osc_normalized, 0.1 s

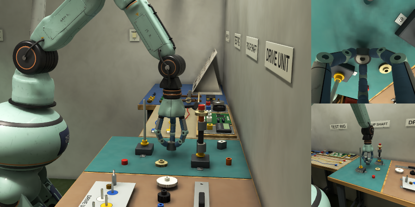R 440 -189 850, 0 -1 -100, -20 -98 1, 29, tips 0 -23 146, 18 11 146, -20 11 146. Base. Camera 292 -1378 1230, 8 98 -20, 100 -8 0

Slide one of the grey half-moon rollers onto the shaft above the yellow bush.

[-0.002, 0.001, 0.081, 0.000, 0.001, 0.221, 0.80, 0.000, 0.000, 0.000, 0.000, 0.000, 0.000, 0.000, 0.000, 0.000, 0.000, 0.000, 0.000]
